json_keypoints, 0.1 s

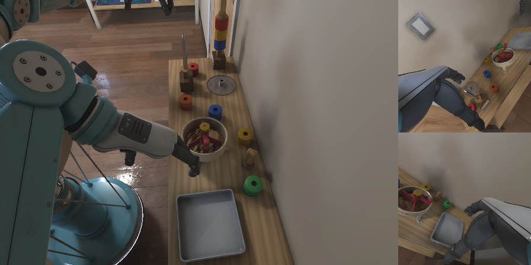R 471 -26 243, 0 0 -100, 100 0 0, 96, tips 15 -12 123, 23 105 124, 6 106 125. L 347 416 311, -2 -6 -100, -100 8 2, 96, tips 15 12 123, 23 -106 124, 6 -106 125. Base. Camera 562 -191 586, -7 58 -81, 99 11 -1
{"right": {"points": [470.7, -25.8, 363.3, 412.7, -25.8, 243.3, 528.7, -25.8, 243.3], "thumb": [15.1, -12.0, 123.1], "index": [23.3, 105.5, 124.3], "middle": [6.0, 106.1, 125.3]}, "left": {"points": [350.3, 422.6, 431.1, 289.6, 420.5, 312.4, 405.2, 411.2, 310.2], "thumb": [15.1, 12.0, 123.1], "index": [23.3, -105.5, 124.3], "middle": [6.0, -106.2, 125.3]}, "base": [0.0, 0.0, 0.000]}

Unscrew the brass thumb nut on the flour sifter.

{"right": {"points": [470.5, -25.7, 363.1, 412.5, -25.7, 243.2, 528.5, -25.7, 243.1], "thumb": [15.0, -11.9, 123.1], "index": [23.4, 105.6, 124.3], "middle": [6.0, 106.2, 125.3]}, "left": {"points": [359.7, 422.7, 419.5, 297.1, 418.2, 302.0, 411.7, 400.7, 298.8], "index": [22.8, -105.6, 124.3], "middle": [5.6, -106.2, 125.3]}, "base": [0.2, 0.1, 0.000]}
